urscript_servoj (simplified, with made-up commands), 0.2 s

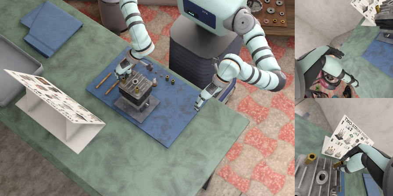R joints 129 33 -99 68 -125 101 -121, 639 -41 245, 2 -1 -100, 87 -50 2, 2, tips 11 29 105, 15 50 106, 6 37 58. L joints 71 73 -15 103 118 -121 70, 539 307 286, 0 0 -100, -98 18 0, 81, tips 13 7 104, 17 -86 105, 3 -86 105. Torso joints 178. Base. Camera 1276 623 1719, -37 -31 -87, -62 79 -2
right: servoj([2.2534, 0.5745, -1.7264, 1.1937, -2.1871, 1.7553, -2.1044])
right: rq_move(248)
right: set_thumb([0.011, 0.029, 0.105])
right: set_index([0.015, 0.050, 0.106])
right: set_middle([0.006, 0.037, 0.058])
left: servoj([1.2448, 1.2712, -0.2595, 1.8045, 2.0557, -2.1132, 1.2193])
left: rq_move(0)
left: set_thumb([0.013, 0.007, 0.104])
left: set_index([0.017, -0.086, 0.105])
left: set_middle([0.003, -0.086, 0.105])
set_torso([0.178])
set_base([0.000, 0.000, 0.0000])

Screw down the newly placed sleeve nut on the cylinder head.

right: servoj([2.2532, 0.5742, -1.7266, 1.1942, -2.1871, 1.7556, -2.1035])
right: rq_move(255)
right: set_thumb([0.015, 0.035, 0.102])
right: set_index([0.014, 0.044, 0.103])
right: set_middle([0.006, 0.037, 0.057])
left: rq_move(1)
left: set_thumb([0.013, 0.008, 0.104])
set_base([0.000, 0.000, 0.0003])
